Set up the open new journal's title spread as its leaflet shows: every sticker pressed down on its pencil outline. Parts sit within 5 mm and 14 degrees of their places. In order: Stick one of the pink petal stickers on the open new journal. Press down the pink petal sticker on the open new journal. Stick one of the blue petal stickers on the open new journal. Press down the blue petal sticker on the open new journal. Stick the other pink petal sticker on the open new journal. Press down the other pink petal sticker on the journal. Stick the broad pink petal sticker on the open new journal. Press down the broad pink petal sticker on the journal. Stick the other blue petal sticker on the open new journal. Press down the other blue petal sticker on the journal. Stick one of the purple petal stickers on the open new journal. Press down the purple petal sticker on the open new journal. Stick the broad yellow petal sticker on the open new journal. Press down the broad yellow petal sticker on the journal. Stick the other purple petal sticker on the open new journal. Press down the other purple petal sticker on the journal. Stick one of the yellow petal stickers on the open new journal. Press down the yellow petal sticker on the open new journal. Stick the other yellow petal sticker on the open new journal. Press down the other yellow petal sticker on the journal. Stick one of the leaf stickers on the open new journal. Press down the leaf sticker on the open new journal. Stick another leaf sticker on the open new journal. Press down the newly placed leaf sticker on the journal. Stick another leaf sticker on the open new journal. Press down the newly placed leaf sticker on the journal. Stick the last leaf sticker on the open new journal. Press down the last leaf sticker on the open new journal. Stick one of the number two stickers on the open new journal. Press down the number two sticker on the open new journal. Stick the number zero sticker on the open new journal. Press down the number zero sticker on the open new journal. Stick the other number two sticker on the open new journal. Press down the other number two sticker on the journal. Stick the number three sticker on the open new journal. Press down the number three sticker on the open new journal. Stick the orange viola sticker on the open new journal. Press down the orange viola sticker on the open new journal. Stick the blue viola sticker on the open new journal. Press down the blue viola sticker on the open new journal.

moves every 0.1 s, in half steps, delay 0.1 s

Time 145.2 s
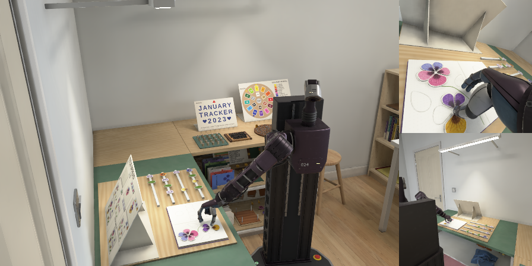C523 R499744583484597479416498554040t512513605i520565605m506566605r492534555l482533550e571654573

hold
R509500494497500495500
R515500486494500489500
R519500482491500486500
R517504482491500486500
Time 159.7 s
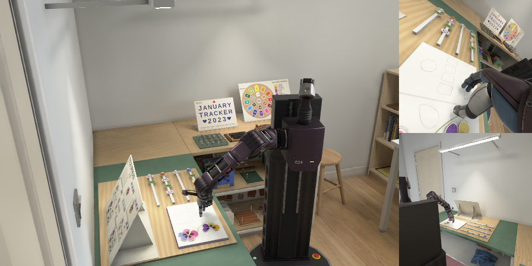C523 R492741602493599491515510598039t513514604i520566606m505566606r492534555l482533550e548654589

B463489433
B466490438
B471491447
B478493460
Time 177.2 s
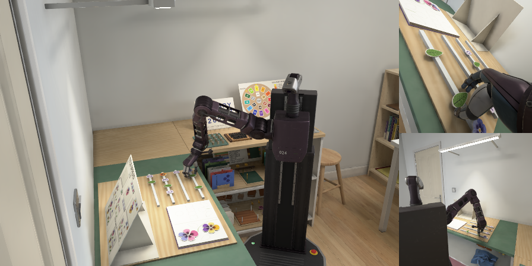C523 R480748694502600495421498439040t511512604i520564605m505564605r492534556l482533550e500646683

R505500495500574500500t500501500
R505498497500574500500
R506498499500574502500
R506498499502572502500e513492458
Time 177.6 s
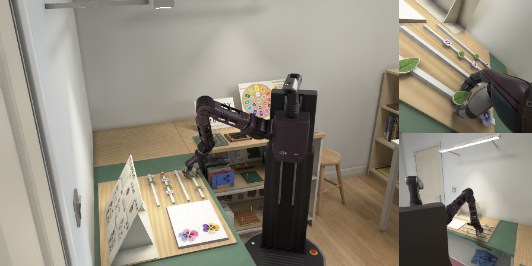C523 R481749692500600494402499480037t513514604i520564605m505564605r492534556l482533550e502644676

R506500499500570500500
R506500501500564500500
R504498501500544500500
R504498499500522500500
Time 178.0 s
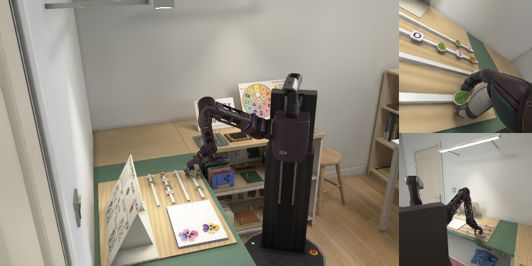C523 R482749692497600495406499535037t512514604i520564605m505564605r492534556l482533550e505643667

hold
hold
hold
R500498500
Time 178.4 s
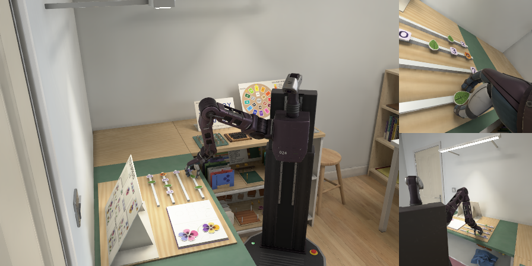C523 R482749692497600496410499544037t512514604i520564605m505564605r492534556l482533550e506643664

hold
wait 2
R502500500502476500500t500503500i500498500m500498500e491500524
R502500500502450502500t501512499i500494500m500495499r500500498l500500498
R502500500500436502500t500505500i500497500m500497500r500500499l500500499
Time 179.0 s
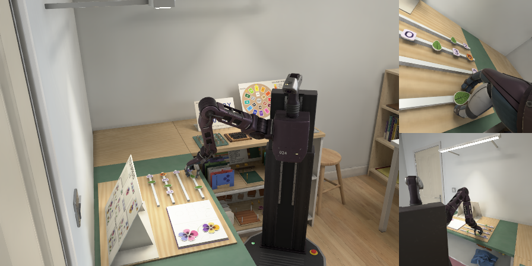C523 R482748692497600496406499534035t513515604i520563605m505563605r492534556l482533550e506643666

R503498497498436500500t500499500i500501500m500500501r500500501l501500500e485506546
R503498497498436500500i500502500m500502501r500500501l500500501
R503498497500436500500i500502500
R502500498500436500500
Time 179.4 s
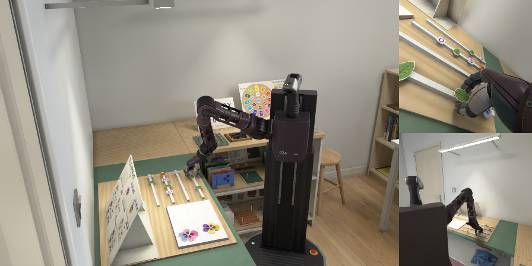C523 R482748692499600495401498489032t513517604i520562605m505562606r492534555l482533550e503644674

R502500498500440500500e489510527
R502500500500460500500
hold
hold
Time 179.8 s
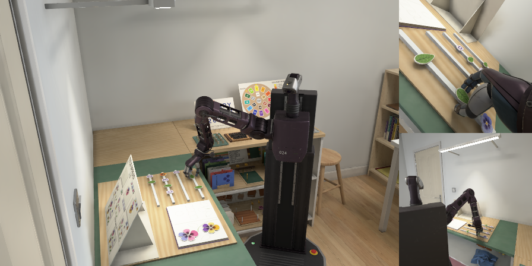C523 R482748692500600495410498456033t513516604i520563605m505563606r492534555l482533550e501646679

hold
Rt500503501i500496500m500496500
Rt500504501i500495500m500494500
Rt500505500i500495500
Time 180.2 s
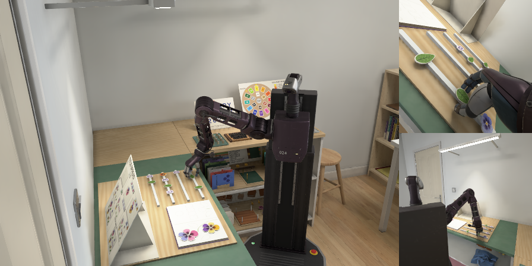C523 R482748692501600495410498456031t513517604i520561605m505561606r492534555l482533550e501646679

Rt500505500i500495500m500495500
Rt500504499i500498500m500498499
Rr500500498l500500499
Rt500504499i500498499m500498499l501501498
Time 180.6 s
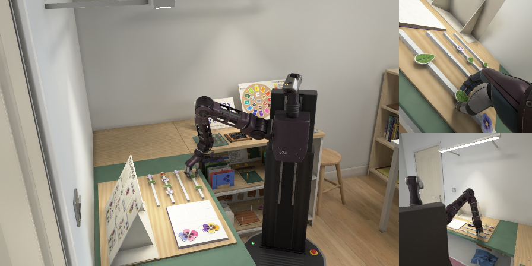C523 R482748692501600495410498456023t513521605i520557606m505556605r492534555l482533550e501646679

hold
Rr500500498
Rl500500499
R502494498
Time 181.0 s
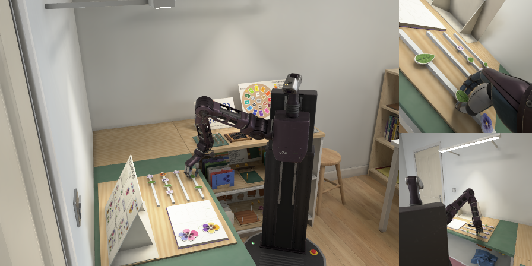C523 R482748692501600495410498456022t512522604i520557605m505556605r492534553l483534548e501646679

R503488497
R504482499
R502482500
R500486500
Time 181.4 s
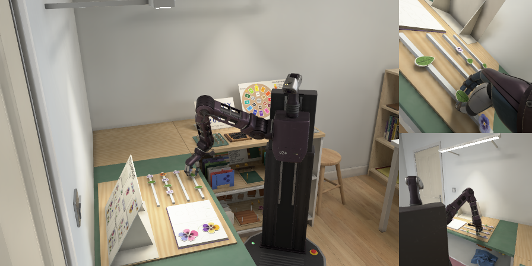C523 R482746692501600495410498456022t512522604i520557605m505556605r492534552l482533547e502644678

hold
hold
hold
R508490490500492500500
R515480476500482500500
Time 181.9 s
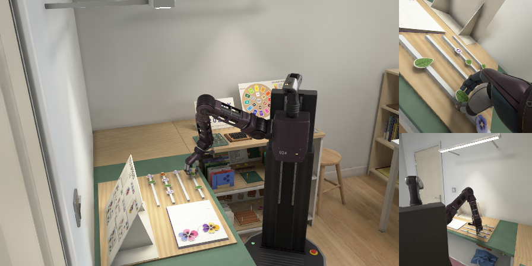C523 R482745692501600495410498456022t512522604i520557605m505556605r492534552l482533547e503643677

R524472458502468500500
R530468440502458502500
R532468423503446503500e534466466
R533470409503440503500e537466463
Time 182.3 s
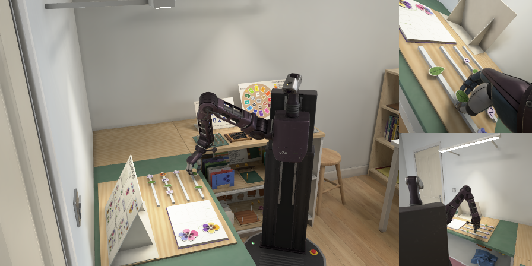C523 R486740684501600496421499439022t512522604i520557605m505556605r492534552l482533547e507638672

R531474399501438504500
R528480392501440504500
R522484385501444504500
R517486380501446504500
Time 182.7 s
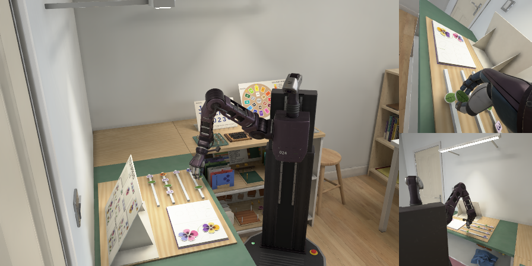C523 R492735664499600498453498412022t512522604i520557605m505556605r492534552l482533547e515632663

R512488377501448504500e537494453
R508490376501450504500e531502456
R503494374499452506500t501504499m500499500e527510453
R501496373499454506500e527522445
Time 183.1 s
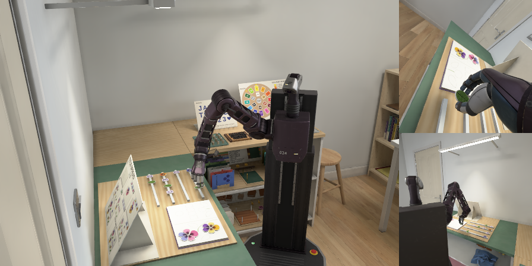C523 R494733640497600499489499401022t512522604i520557605m505556605r492534552l482533547e523630652

R499498371497458507500e538544420
R498500369497460505500e544560409
R500504369497460505500
R501508371497460505500
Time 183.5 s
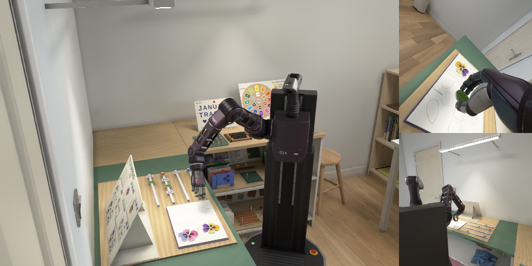C523 R493732613494600498520499402022t513522604i520557605m505556606r492534552l482533547e531638637

R503510372495460505500
R507514374495458505500
R514520376493456508500
R519526388493458508500
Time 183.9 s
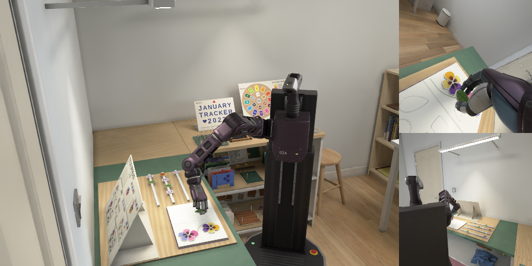C523 R494735587492600494547499412022t513522604i520557605m505556606r492534552l482533547e533652627

R521532409493462506500
R522536434495470503500
R518532459496478501500
R513526477496486501500
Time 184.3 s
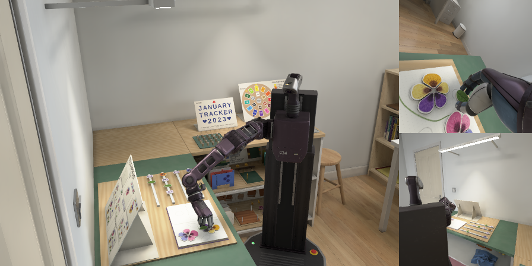C523 R497740569491599490568499426022t513522604i520557605m505556606r492534552l482533547e531670622

R506518490
R503514497e501526496
R502508500498500500500
R502504500
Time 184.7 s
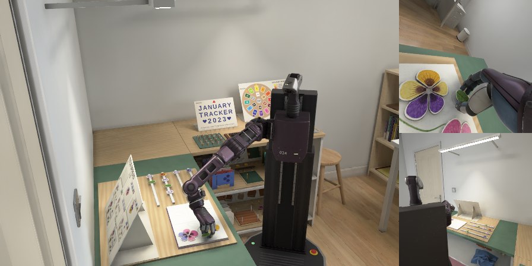C523 R499746564491599488574498432022t513522604i520557605m505556606r492534552l482533547e530677622

R500502502
hold
hold
hold
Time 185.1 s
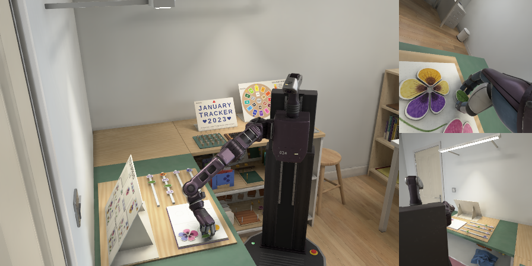C523 R499747564491599487574498433022t513522604i520557605m505556606r492534552l482533547e531679622

hold
hold
hold
R503498503
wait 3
Rt500502500i500499500
Rt500499500i500499500m500499500
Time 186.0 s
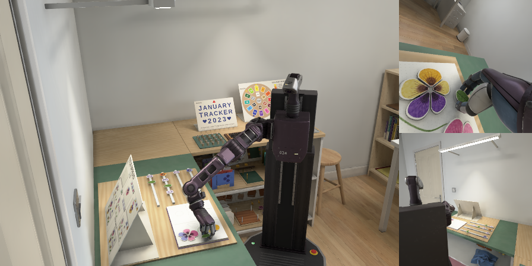C523 R499747564491599487574498432022t513522604i520557605m505556606r492534552l482533547e531678622

Rt500498500i500502500m500502500
Rt500496500i500504500m500505500
hold
Rm500504500r500500501l500500501
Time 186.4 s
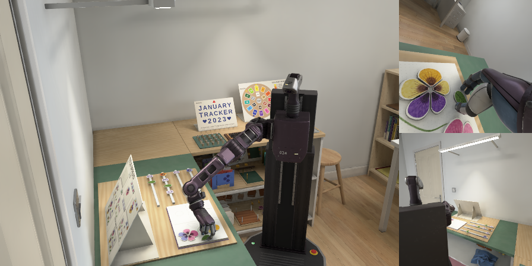C523 R499747564491599487574498432027t513519604i520560605m505559606r492534552l482533547e531678622

Rr500500502
hold
R502494502r500500502l500500501
R503488503l500500501
R502486502
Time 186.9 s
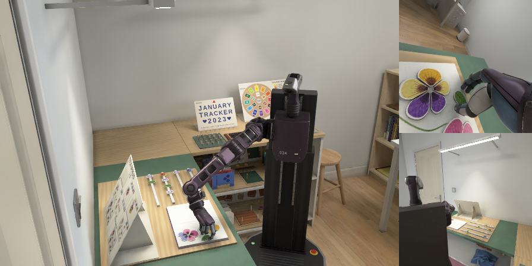C523 R499746564491599487574498432031t513518604i520561605m505562606r492534555l482533549e531678622

R502488502l500500501
R502490502
R502492502
R502494502
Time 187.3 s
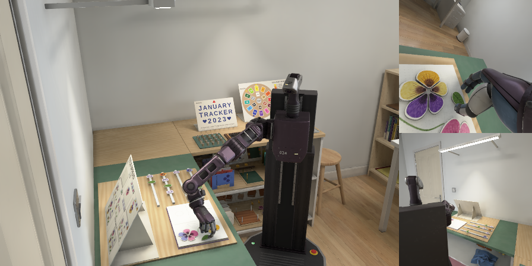C523 R499744564491599487574498432031t513517604i520561605m505562606r492534555l482533550e531676622

hold
hold
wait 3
R493498504505500505500
R481498506510500510500
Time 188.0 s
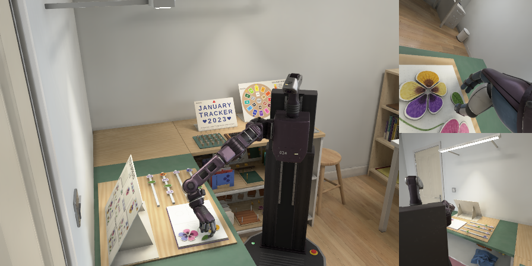C523 R499744564491599487574498432031t513517604i520561605m505562606r492534555l482533550e531676622

R475500509511500514500
R477504509511500514500
R487512505
R497516503
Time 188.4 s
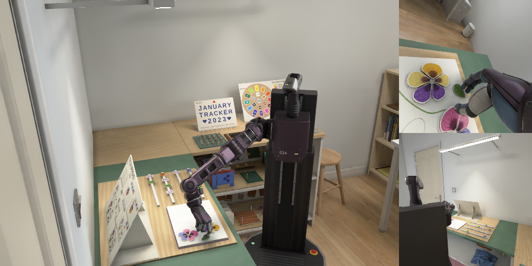C523 R494745566483598494574509433031t513517604i520561605m505562606r492534555l482533550e530678622

hold
R502504502
R500496502i500501501
R500484502i500502501
